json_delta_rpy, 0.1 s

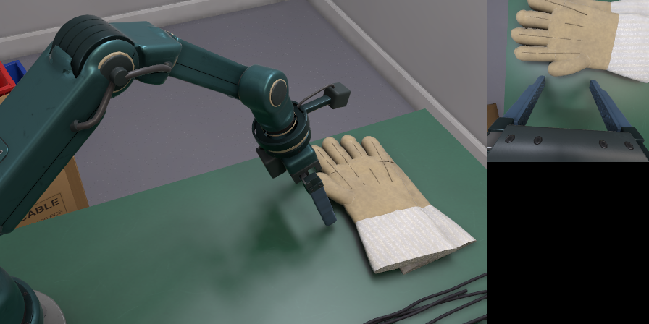R 434 82 22, 37 0 -93, -1 -100 0, 80. Camera 138 -360 616, 27 65 -71, 92 -39 0

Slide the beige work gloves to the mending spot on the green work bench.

{"arm": {"position": {"x": -10.4, "y": 1.6, "z": 11.1}}}
